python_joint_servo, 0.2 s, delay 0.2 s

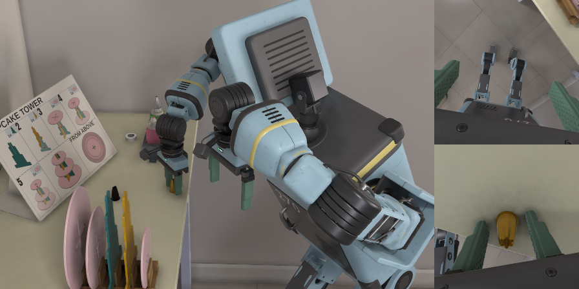R joints 76 116 -71 143 86 -64 30, 235 -447 17, 0 1 -100, -1 -100 -1, 46. L joints 154 20 -81 100 -52 103 -93, 363 47 345, 0 0 -100, 0 -100 0, 110. Torso joints 390. Base. Camera 969 937 1096, -47 -72 -51, -84 54 0
right.servo_j([1.326, 2.032, -1.234, 2.488, 1.498, -1.120, 0.531])
right.gripper.move(0.046)
left.servo_j([2.687, 0.356, -1.406, 1.749, -0.908, 1.803, -1.617])
left.gripper.move(0.110)
torso.move(0.390)
base.move(0.000, 0.000, 0.000)

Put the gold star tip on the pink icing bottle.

right.servo_j([1.325, 2.033, -1.236, 2.488, 1.496, -1.119, 0.531])
right.gripper.move(0.021)
